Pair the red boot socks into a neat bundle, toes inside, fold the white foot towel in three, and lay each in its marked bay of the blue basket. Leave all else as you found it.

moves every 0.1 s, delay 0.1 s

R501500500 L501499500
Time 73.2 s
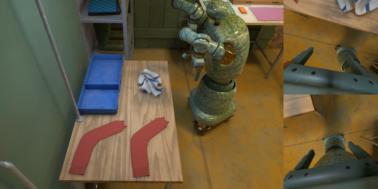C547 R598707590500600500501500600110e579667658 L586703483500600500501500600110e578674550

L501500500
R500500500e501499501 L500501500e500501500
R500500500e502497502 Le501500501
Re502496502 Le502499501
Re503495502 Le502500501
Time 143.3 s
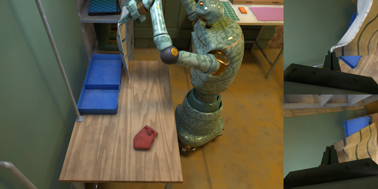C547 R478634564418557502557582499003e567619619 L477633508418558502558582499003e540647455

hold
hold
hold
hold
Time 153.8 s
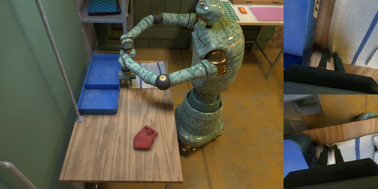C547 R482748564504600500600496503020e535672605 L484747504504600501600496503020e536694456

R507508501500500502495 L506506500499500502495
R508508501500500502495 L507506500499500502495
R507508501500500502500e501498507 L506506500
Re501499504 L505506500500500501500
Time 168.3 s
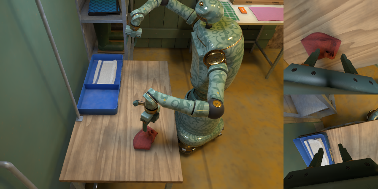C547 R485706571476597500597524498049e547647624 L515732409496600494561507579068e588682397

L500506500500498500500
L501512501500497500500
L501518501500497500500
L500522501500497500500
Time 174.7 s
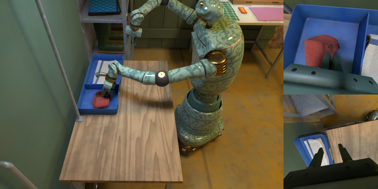C547 R485706571476597500597524498049e547647624 L442742477456588482502521598025e534691461

L501497507
L500493506
L501486506
L505474507e499487493
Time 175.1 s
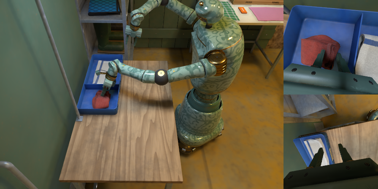C547 R485706571476597500597524498049e547647624 L443740480456588482502521598038e534691463

L510464507
L518458503
L527457499501500500500
L536461494
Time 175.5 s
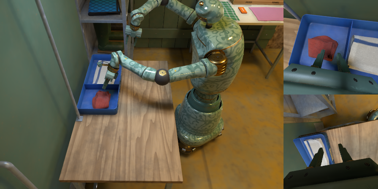C547 R485706571476597500597524498049e547647624 L448725482455588482502521598038e534685457

L543468491
L546471489
L546473488e516483464
L537480491500500498500
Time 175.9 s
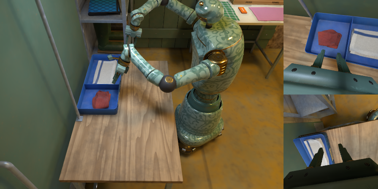C547 R485706571476597500597524498049e547647624 L466710478454587482502521598038e539682440

L525487494
L513493497
hold
hold
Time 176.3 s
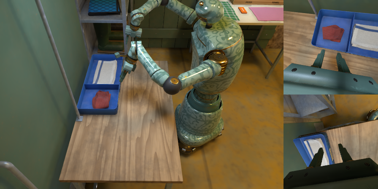C547 R485706571476597500597524498049e547647624 L475706476455588482502521598038e544677431

hold
R505499500500500500510 L507499500500500500510
R510498500500500500531 L516498500500500500536
R517496500 L528496500
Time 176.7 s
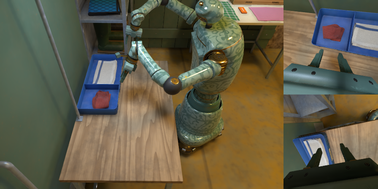C547 R487706571476597500597524498073e548646625 L477706476456588482502521598062e544676431

R523495500500500500522 L537495500500499500526
R526495501 L542495500
R525495501501500500508 L541496500501500499511
R519496500 L532497500
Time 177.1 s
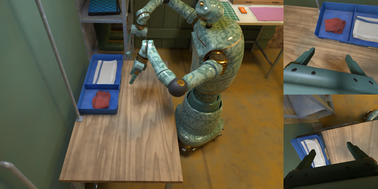C547 R496705571476597500597524497109e551644629 L492704475455587482502521598110e549673424

R512497500 L522498500
R506499500 L511499500
hold
hold
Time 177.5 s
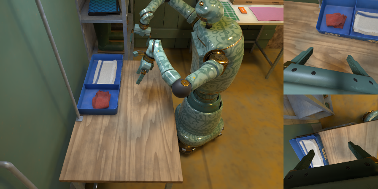C547 R500704570476597501597524498110e553643631 L500703475455588483502520598110e553670420

hold
hold
hold
hold
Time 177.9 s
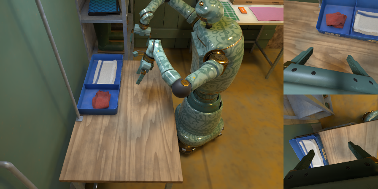C547 R501704570476597501597524498110e553643631 L500703475456588483502520598110e553670420

hold
hold
hold
hold
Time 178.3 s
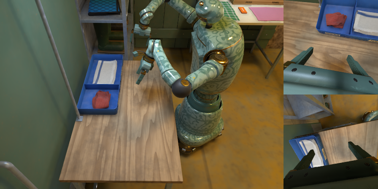C547 R500704570476597501597524498110e553643631 L500703475456588483502520598110e552670420

done
